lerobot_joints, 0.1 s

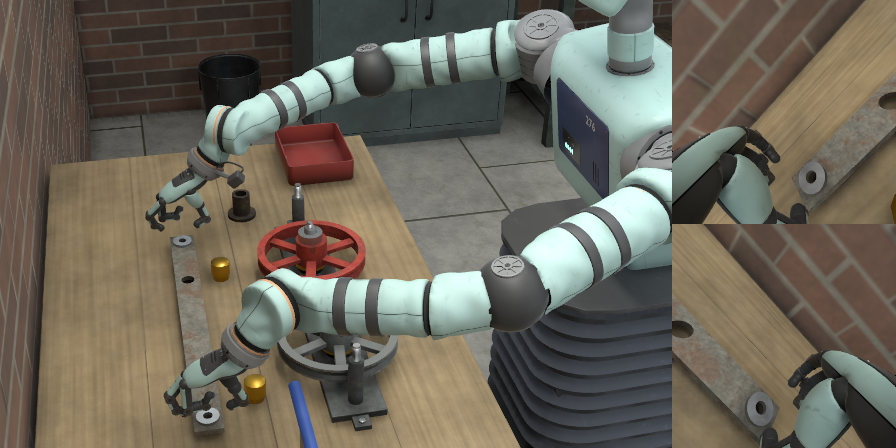R joints 78 41 -65 52 76 -59 50, 724 -229 39, 0 0 -100, 100 0 0, 32, tips 13 9 91, 13 70 92, 5 37 62. L joints 79 42 -68 52 78 -58 50, 723 240 41, 0 0 -100, -100 -1 0, 32, tips 13 -9 91, 13 -70 92, 5 -37 62. Torso joints 216. Base. Camera 768 1246 970, -18 -83 -53, -98 21 0
{"right_j1.pos": 77.8, "right_j2.pos": 40.5, "right_j3.pos": -64.8, "right_j4.pos": 52.0, "right_j5.pos": 75.8, "right_j6.pos": -58.7, "right_j7.pos": 50.0, "right_grip.pos": 40, "right_thumb_x.pos": 12.7, "right_thumb_y.pos": 8.7, "right_thumb_z.pos": 91.3, "right_index_x.pos": 12.6, "right_index_y.pos": 70.3, "right_index_z.pos": 91.8, "right_middle_x.pos": 5.4, "right_middle_y.pos": 36.6, "right_middle_z.pos": 62.3, "left_j1.pos": 78.7, "left_j2.pos": 42.1, "left_j3.pos": -67.6, "left_j4.pos": 52.2, "left_j5.pos": 78.0, "left_j6.pos": -57.6, "left_j7.pos": 49.9, "left_grip.pos": 40, "left_thumb_x.pos": 13.1, "left_thumb_y.pos": -8.6, "left_thumb_z.pos": 91.1, "left_index_x.pos": 13.0, "left_index_y.pos": -70.4, "left_index_z.pos": 91.7, "left_middle_x.pos": 5.5, "left_middle_y.pos": -36.7, "left_middle_z.pos": 62.4, "t1.pos": 216.3, "forward.pos": 0.0, "left.pos": 0.0, "turn_left.pos": 0.0}

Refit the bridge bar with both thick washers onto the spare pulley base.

{"right_j1.pos": 77.7, "right_j2.pos": 40.8, "right_j3.pos": -64.7, "right_j4.pos": 52.2, "right_j5.pos": 75.8, "right_j6.pos": -58.7, "right_j7.pos": 50.0, "right_grip.pos": 40, "right_thumb_x.pos": 13.0, "right_thumb_y.pos": 8.9, "right_thumb_z.pos": 91.1, "right_index_x.pos": 13.2, "right_index_y.pos": 70.1, "right_index_z.pos": 91.9, "right_middle_x.pos": 5.6, "right_middle_y.pos": 36.6, "right_middle_z.pos": 62.9, "left_j1.pos": 78.9, "left_j2.pos": 41.9, "left_j3.pos": -67.6, "left_j4.pos": 52.2, "left_j5.pos": 78.0, "left_j6.pos": -57.8, "left_j7.pos": 50.2, "left_grip.pos": 41, "left_thumb_x.pos": 13.0, "left_thumb_y.pos": -8.4, "left_thumb_z.pos": 91.0, "left_index_x.pos": 13.0, "left_index_y.pos": -70.6, "left_index_z.pos": 91.7, "left_middle_x.pos": 5.5, "left_middle_y.pos": -36.9, "left_middle_z.pos": 62.6, "t1.pos": 216.3, "forward.pos": 0.0, "left.pos": 0.1, "turn_left.pos": 0.0}
